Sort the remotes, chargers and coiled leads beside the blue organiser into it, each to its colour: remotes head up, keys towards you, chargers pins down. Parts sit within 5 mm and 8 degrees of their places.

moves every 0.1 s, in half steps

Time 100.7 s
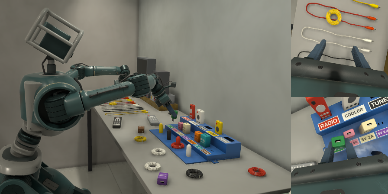C512 R543597611560579512520499402029e498546529 L459599745483587547594500535071e399552689

R527530545505476473500 L433520591497468499500
R519534534506480476500e502518506 L439522584497470499500
R509528518505486485500e503510497 L453524569497474499500
R503514508504494492500 L467526549497480499500
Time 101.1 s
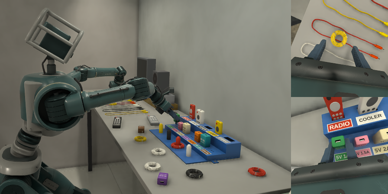C512 R547603617568570523533499406029e498550531 L446604761474588540585500553071e403555689

L481520530499488498500
R500500500500500500500
L501502502
hold
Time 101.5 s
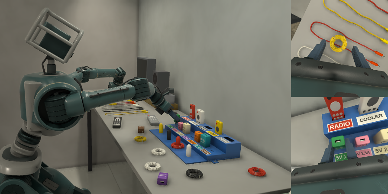C512 R547603617568569523533499406029e498550531 L445606763474588539583500556071e407556688

hold
hold
hold
L502500499
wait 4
R500506500
R498510501499500503500
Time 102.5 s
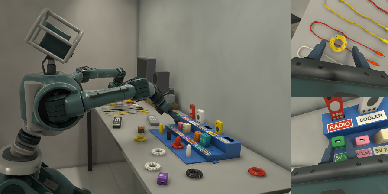C512 R547604617568569523533499406029e498550531 L445606763474588539583500556071e407556688

R498512501
R500512500
R500514500
R500512500
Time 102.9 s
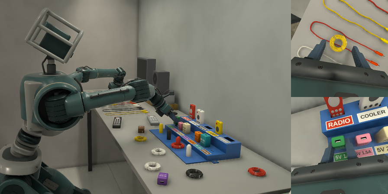C512 R546606617567570523533499406029e499552531 L445606763474588539583500556071e407556688

R500510500
R500512500
R500514500
R500512500
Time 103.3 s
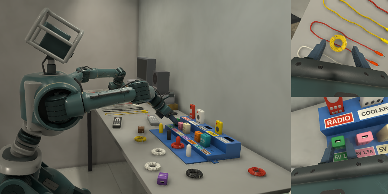C512 R546609617567570523533499406029e499553531 L445606763474588539583500556071e407556688

hold
hold
R499502498500500500513 L496520506500500500505
L493538509
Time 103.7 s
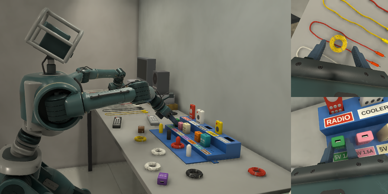C512 R546609617568570523533499406035e499554531 L444609764474588539583500556075e407557688

L493544509
L495538508
L496528506
R501500502 L498520505
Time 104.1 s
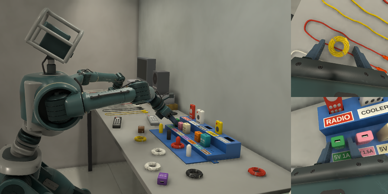C512 R546609617568570523533499406042e499554531 L443616765473588539583500556076e408560688

L499510503
hold
hold
hold
R500500500500498500518 L500500500500500500460
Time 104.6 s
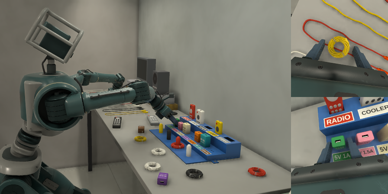C512 R546609617568570523533499406042e499554531 L443617766474588539583500556076e408561688

L500500500500500500460
R500500500500500500500 L500500500500500500460
R500500500 L500500500500500500460
L500500500500500500460
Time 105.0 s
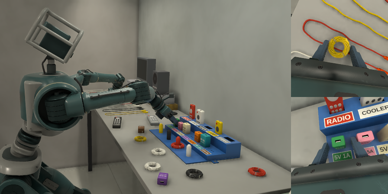C512 R546609617568570523533499406060e499554531 L443617766474588539583500556058e408561688

L500500500500500500490
R497498499 L500498500500500500490
R487486494 L501482497500500500490
R476472487 L503466490500502500500
R471464468498500505500e503464469 L515460467500508500500
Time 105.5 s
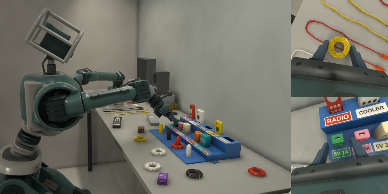C512 R543606615567570523534499406060e499552529 L444612764474588540583500555058e407559688

R472464446497500510500 L527464441500512500500e455472506
R482472417495500515500 L540468419500516500500
R492480396494500519500 L548472404500518500500
R498486386492500520500e507482397 L552476398500520500500
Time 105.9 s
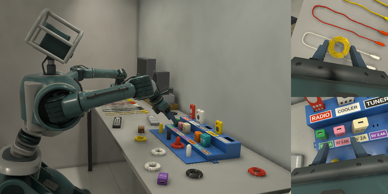C512 R540600597559578520534499406060e501546514 L453606747479588543589499545058e398555689

R502490384492500520500e500484396 L551480396500518500500
R505494385492500520500e495492400 L551484396498518501500
R507498387494502519500e489500402 L552486398498518501500
R508498384494500519500e484504404 L553486395498520501500
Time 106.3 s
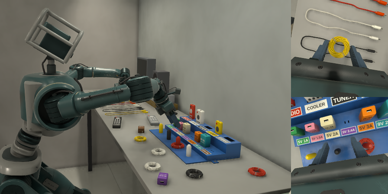C512 R542599573549586516533499406060e500544493 L464603726485588545595500532058e397552689

R508500384494500519500e479506410 L553486395498520501500
R509498386492500520500 L553488395500518500500
R510502388492500520500 L552490398500518500500
R511502385494500519500 L552492398498520501500
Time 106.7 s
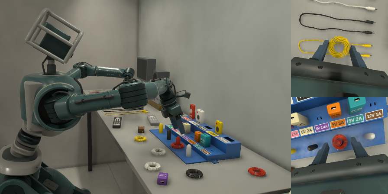C512 R544599549536592512534499406060e496546475 L475600704491588547598500519058e404549688

R511504385494500519500e469512435 L552490398498520501500
R511504385492500520500e468506442 L551492396500518500500
R512504387492500520500 L553492395500518500500
R512506389494502517500 L552494398500518500500e563476468
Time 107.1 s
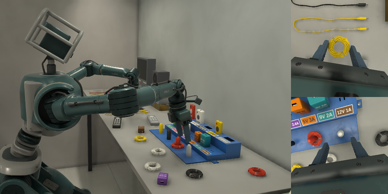C512 R546600525523597508534499406060e489548462 L486598682498588548600500505058e416546684

R513510386492502518500 L553494395500520500500
R513512386492500518500 L553494395500520500500
R513516386494500519500 L553496395498520501500
R514520393494500517500 L554496397498518501500
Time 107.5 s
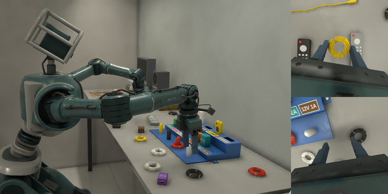C512 R549603502510599503533500406060e484552454 L497597660504588547600500491058e430542675

R511522409493500515500e492506490 L552496398499518498500
R509526433494500513500e497502497 L552498398499518498500
R506528453496500508500 L553498395500520500500
R504522475498500505500 L555500394500520500500
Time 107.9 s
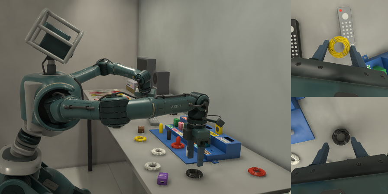C512 R551608488501600500534499406060e484553453 L509597638510588546598500478058e444541663

R501508491 L553502395500520500500
L552504398499520498500
L552506398499520498500
L549510403499518498500
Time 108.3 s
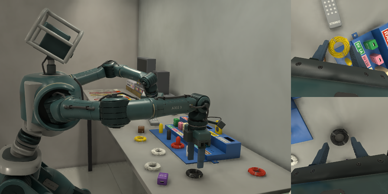C512 R551608488501600499533499406060e484554453 L520598617517588544594500465058e455542647

L546514411500516500500
L535520432500514500500
L524524455500510500500
L513516478
